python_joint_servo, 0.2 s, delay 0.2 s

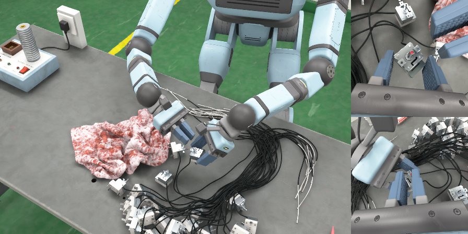R joints 49 17 -34 73 -103 52 -33, 795 -95 147, 46 80 -39, 83 -54 -13, 13. L joints 57 -1 -41 54 -123 65 -28, 797 -56 87, 30 -62 -73, -87 -49 6, 53. Torso joints 193. Camera 1585 116 1041, -68 -21 -70, -26 97 -4
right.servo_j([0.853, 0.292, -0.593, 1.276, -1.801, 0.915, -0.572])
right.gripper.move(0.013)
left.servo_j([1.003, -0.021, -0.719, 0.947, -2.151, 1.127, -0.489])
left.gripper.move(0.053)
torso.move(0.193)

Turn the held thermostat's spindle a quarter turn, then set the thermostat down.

right.servo_j([0.936, 0.231, -0.555, 1.035, -1.520, 1.143, -0.969])
left.servo_j([1.061, -0.051, -0.687, 0.794, -1.973, 1.219, -0.786])
left.gripper.move(0.043)
